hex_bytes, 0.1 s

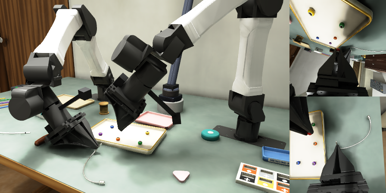R -128 295 538, 59 79 -18, -33 3 -94, 3. L -57 259 574, -62 74 25, -24 13 -96, 11. Camera 319, 0 29 96, 100 0 0

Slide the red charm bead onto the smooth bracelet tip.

8187FD7F27EE81E7FAFFF7BA8AE8157FC72C815DE3
